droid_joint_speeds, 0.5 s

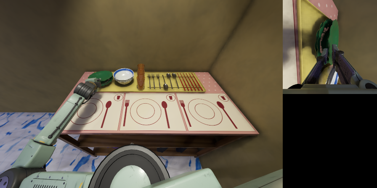R joints -82 76 85 116 -44 -46 50, 846 163 81, 89 -7 -46, 46 -3 89, 12. Torso joints 584. Base. Head -14 47. Camera 233 -19 533, 66 -17 -73, -24 -97 0

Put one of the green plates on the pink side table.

[0.06, 0.02, 0.01, -0.07, 0.00, 0.03, -0.01, 0.90, 0.000, 0.000, 0.000, 0.000, 0.00, 0.00]
